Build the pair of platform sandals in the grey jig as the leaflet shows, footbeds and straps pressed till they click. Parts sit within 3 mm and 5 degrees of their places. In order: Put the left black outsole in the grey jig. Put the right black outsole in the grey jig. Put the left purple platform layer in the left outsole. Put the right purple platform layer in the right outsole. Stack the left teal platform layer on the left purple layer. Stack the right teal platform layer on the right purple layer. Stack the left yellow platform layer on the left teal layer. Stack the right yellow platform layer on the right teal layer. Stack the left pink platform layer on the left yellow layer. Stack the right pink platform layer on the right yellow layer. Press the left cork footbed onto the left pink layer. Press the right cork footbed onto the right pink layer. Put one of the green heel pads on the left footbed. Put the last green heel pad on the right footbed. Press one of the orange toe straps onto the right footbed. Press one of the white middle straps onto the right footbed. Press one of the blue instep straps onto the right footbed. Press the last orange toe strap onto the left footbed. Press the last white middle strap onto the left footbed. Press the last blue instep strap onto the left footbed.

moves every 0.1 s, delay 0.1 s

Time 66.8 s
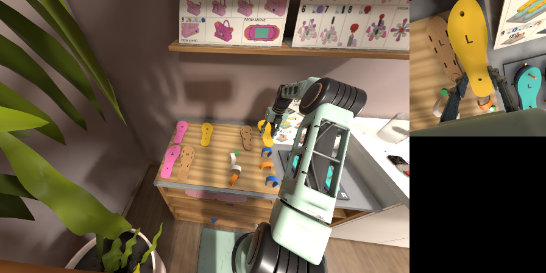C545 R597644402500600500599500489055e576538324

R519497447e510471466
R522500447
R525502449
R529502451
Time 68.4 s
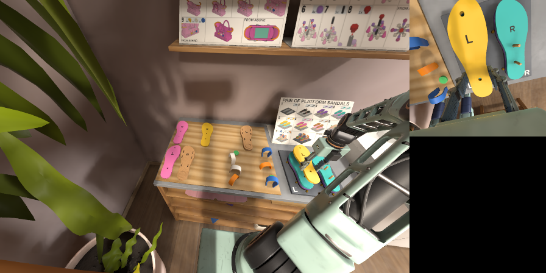C545 R632646348499600500599501489055e592521293

R499510500500499499500
R500507500
R500506500
R500505500
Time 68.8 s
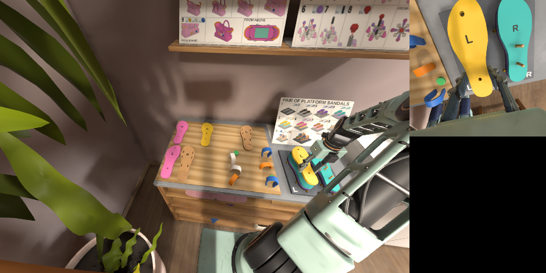C545 R632650348500600500600500490055e593523294

R500504500
hold
hold
hold
R500506500
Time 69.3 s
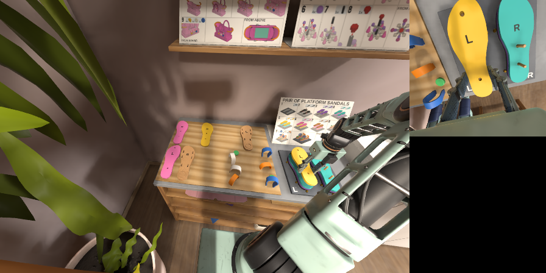C545 R632651348500600500600500490055e593523294

R500513500
R500515500
R500511500500500500518
R500505500
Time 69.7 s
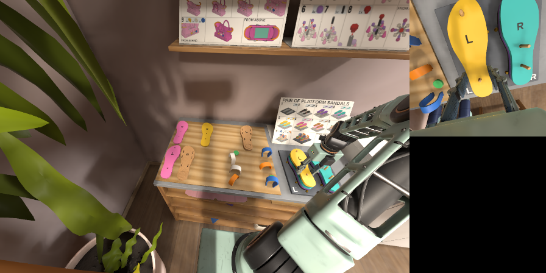C545 R632655348500600500600500490055e594526296

hold
R500500499
hold
hold
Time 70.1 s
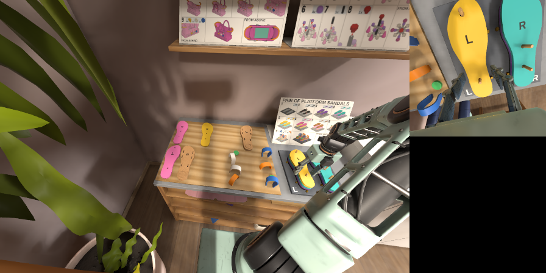C545 R632657348500600500600500490073e595526296

R500498501
R498490502
R494482504
R482480510
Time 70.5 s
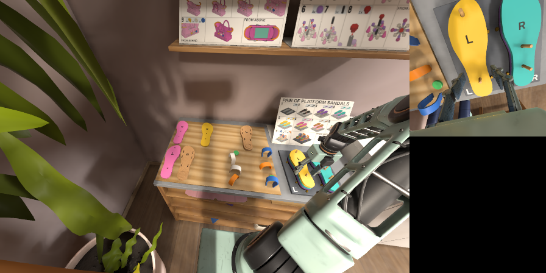C545 R631655348500600500600500490073e594525296

R469484518
R458489524e481491508
R453492527
R453494528
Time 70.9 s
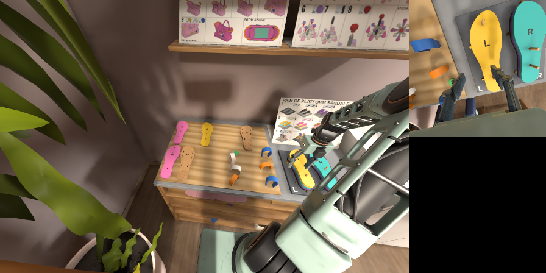C545 R619648355500600500600500490073e587520297

R450494529
R451494528500501501500
R452494528
R452494528
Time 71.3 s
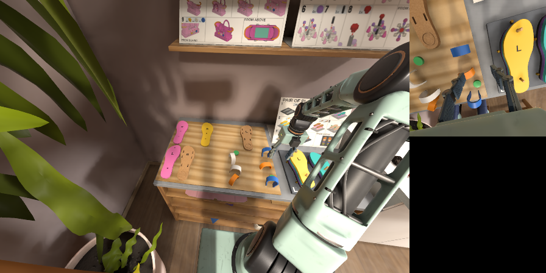C545 R598645367500600500599500490073e577518303

R450495528
R451498528
R452502528
R452505528
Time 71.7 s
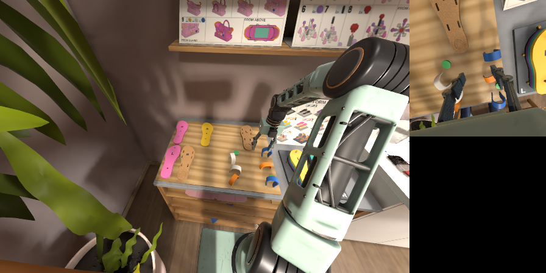C545 R577643379500600500599500489073e568519311

R451506528
R451506528
R452507528
R451507528
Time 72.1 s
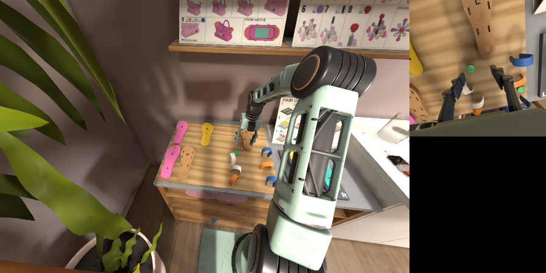C545 R556646390500600499599500489073e559524320

R451507528501500501500e481518520
R451507528e480520520
R453507527e477522519
R450507528e473526519
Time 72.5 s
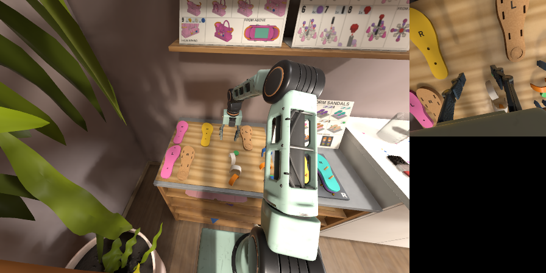C545 R535649402499600500599501489073e549533329

R450506528e472529519
R452506527501501500500
R456506525
R466505519
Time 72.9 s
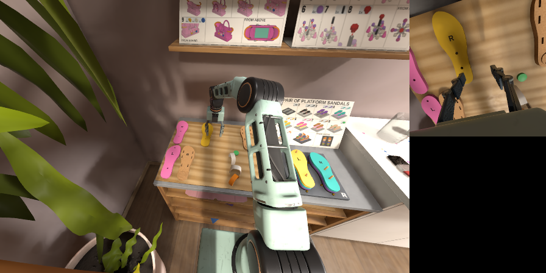C545 R514651414499600499599501488073e537545337

R477504513
R490502507
R497500503
hold
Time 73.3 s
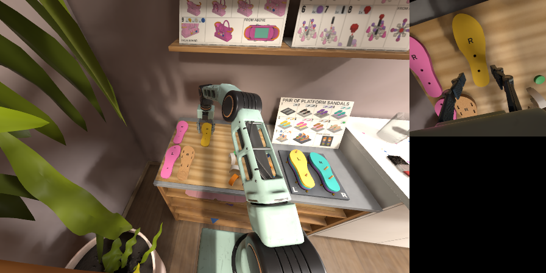C545 R503653420499600500599501488073e529555341

hold
R501509499
R502518499
R502524499
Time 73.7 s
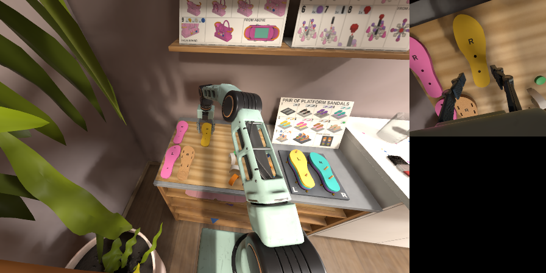C545 R503654420499600500599501488073e530555341

R501523499
R501521499
R500514500
R500508500
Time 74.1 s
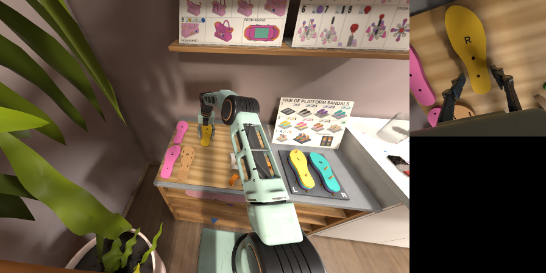C545 R504664420499600500599501488073e530559343

hold
hold
R500499500500500500460
R500500500500500500460
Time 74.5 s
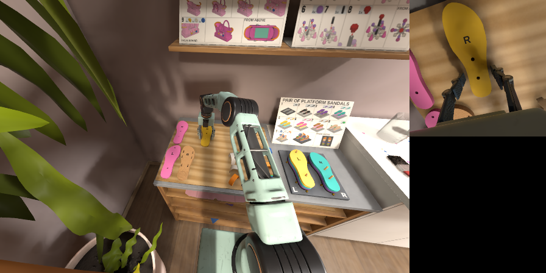C545 R504666420499600500599501488073e529561343

R500500500500500500460
R500500500500500500460
R500500500500500500490
R500500500500500500490
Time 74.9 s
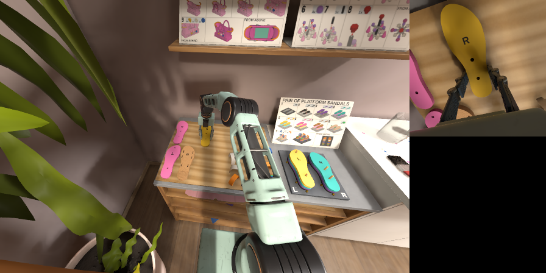C545 R504666420499600500599501488055e529561343

R500500500500500500490
hold
R500498500
R503490498
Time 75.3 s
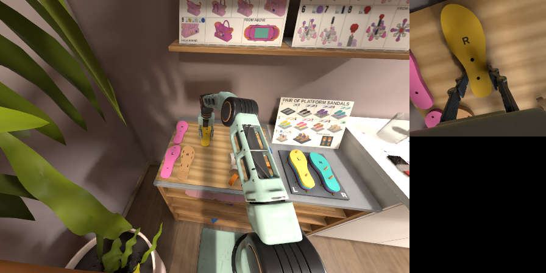C545 R504666420499600500599501488055e529561343

R509481495
R524478489
R539480483
R547481478499500500500
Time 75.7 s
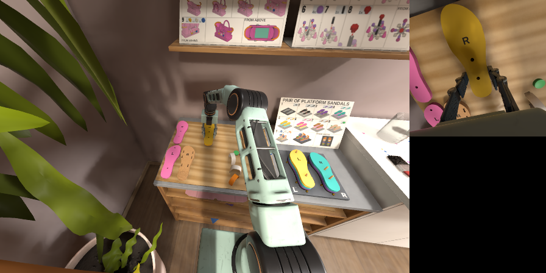C545 R511659416499600501599501488055e533553341

R550482476
R550483476
R550484476e531473480
R550484476
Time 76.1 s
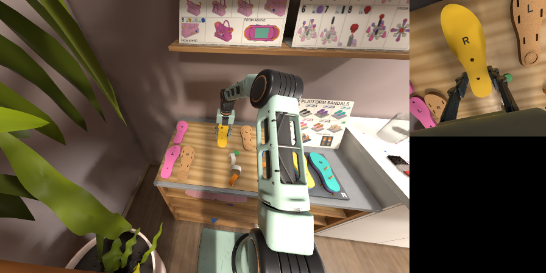C545 R532651406499600501599501488055e545538333

R551486476
R550489476
R551492476
R552493475
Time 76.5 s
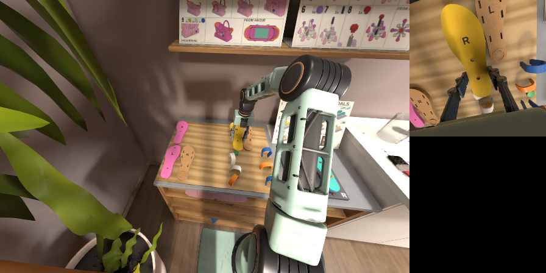C545 R554646396499600500599501488055e558528324

R552493475
R550494476
R551495476
R551497475
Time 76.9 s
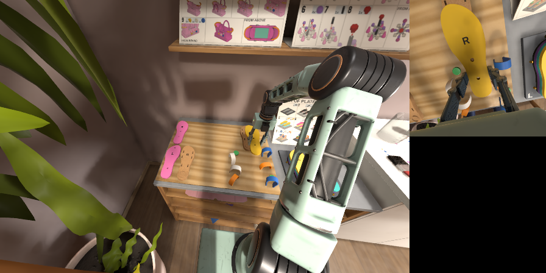C545 R577643385499600500599501488055e567523315

R552498475
R551500475
R552500475
R552501475
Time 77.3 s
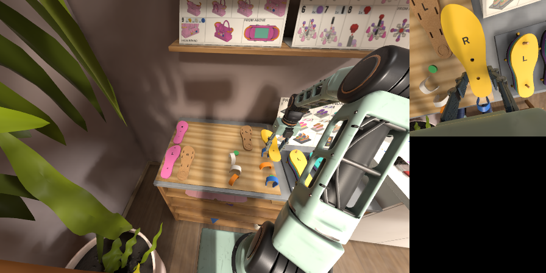C545 R599642375499600500599501489055e576521308

R552502475e525505484
R552502475
R552502475
R550502475
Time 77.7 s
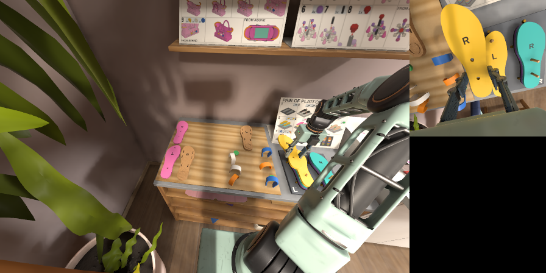C545 R622643364499600500599501488055e587523301

R551502475
R551502476
R552503475
R550504476
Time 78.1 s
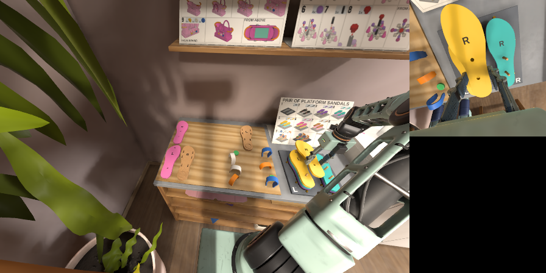C545 R644644354499600500599502488055e596528296

R547505477
R535506483
R524506488
R512503495
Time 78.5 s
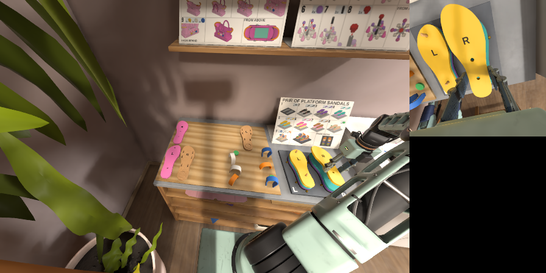C545 R662646345498600501599502488055e605535292

hold
hold
R499500500
R500501500
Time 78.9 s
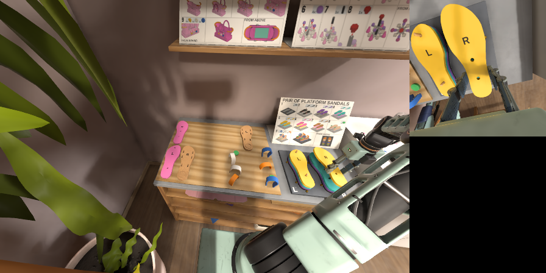C545 R664647344499600501599501488055e607536292

R500504501500501500500
R499508501501502500500
R499510501
R500509500
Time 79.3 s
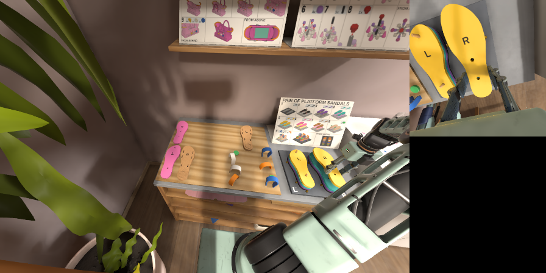C545 R663649345499600501599501487055e607537292

hold
hold
hold
R500507500
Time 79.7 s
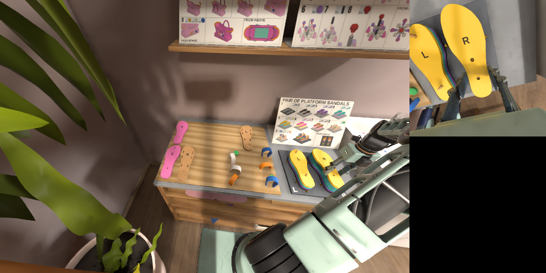C545 R664651345499600501599501486055e607538292

R500513500
R500515500
R500511500499500500518
R500506500
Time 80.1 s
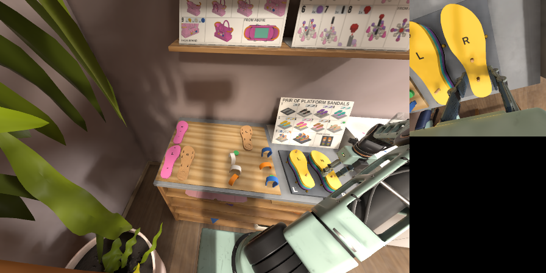C545 R664656345499600501599501486055e608540293

hold
hold
R500498500
R498490500
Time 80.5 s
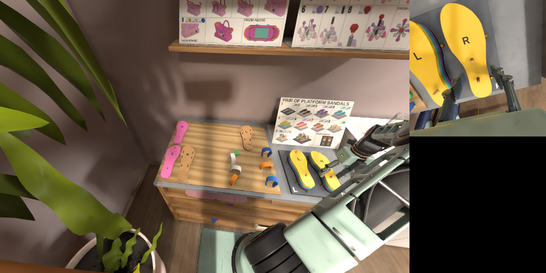C545 R664657345499600501599501486073e609541294

R494481500
R482475502
R467475503
R455483504
